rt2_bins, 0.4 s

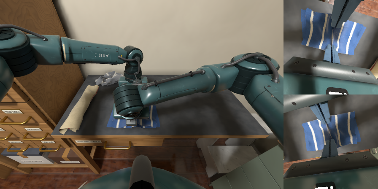R 396 33 914, 45 1 -89, 1 -100 0, 2. L 472 35 913, -14 0 -99, 0 100 0, 2. Base. Head 0 42. Camera 113 0 1289, 74 0 -67, 0 -100 0

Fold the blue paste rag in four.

0 128 128 131 127 128 128 245 128 128 131 128 128 128 244 128 128 128 128 128
